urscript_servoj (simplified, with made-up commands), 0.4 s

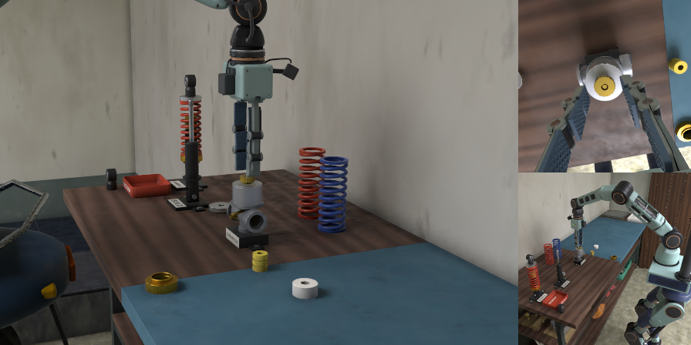R joints -21 47 -36 75 29 66 160, 626 -2 156, 0 0 -100, 4 -100 0, 44. Torso joints 352. Base. Camera 173 -1177 441, 37 90 -24, 93 -37 1
servoj([-0.3636, 0.8273, -0.6297, 1.3123, 0.5000, 1.1540, 2.7884])
rq_move(174)
set_torso([0.352])
set_base([0.000, 0.000, 0.0000])

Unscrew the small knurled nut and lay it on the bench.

servoj([-0.3691, 0.8501, -0.6390, 1.3235, 0.5239, 1.1307, 2.8601])
